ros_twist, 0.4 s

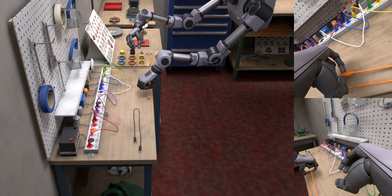R 691 -41 178, -19 68 -71, 87 45 20, 22, tips 15 28 124, 22 66 126, 5 65 125, -11 40 66, -27 38 59. L 671 239 25, 0 0 -100, -99 -12 0, 0, tips 15 -34 108, 22 -55 109, 5 -44 67, -11 -40 59, -27 -38 54. Base. Camera 871 1750 1000, -11 -82 -56, -99 14 0

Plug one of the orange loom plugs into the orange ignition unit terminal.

right_twist: {linear: {x: 0.000, y: 0.000, z: 0.000}, angular: {x: 0.00, y: 0.00, z: 0.00}}
right_gripper: {position: 0.023}
right_thumb: {thumb_x: 0.000, thumb_y: 0.000, thumb_z: 0.000}
right_index: {index_x: 0.000, index_y: 0.000, index_z: 0.000}
right_middle: {middle_x: 0.000, middle_y: 0.000, middle_z: 0.000}
right_ring: {ring_x: 0.000, ring_y: 0.000, ring_z: 0.000}
right_little: {little_x: 0.000, little_y: 0.000, little_z: 0.000}
left_twist: {linear: {x: 0.002, y: -0.036, z: 0.015}, angular: {x: -0.14, y: 0.06, z: 0.04}}
left_gripper: {position: 0.000}
left_thumb: {thumb_x: 0.000, thumb_y: 0.000, thumb_z: 0.000}
left_index: {index_x: 0.000, index_y: 0.000, index_z: 0.000}
left_middle: {middle_x: 0.000, middle_y: 0.000, middle_z: -0.004}
left_ring: {ring_x: 0.000, ring_y: -0.001, ring_z: -0.004}
left_little: {little_x: 0.000, little_y: -0.002, little_z: -0.003}
cmd_vel: {linear: {x: 0.000, y: 0.000}, angular: {z: 0.000}}
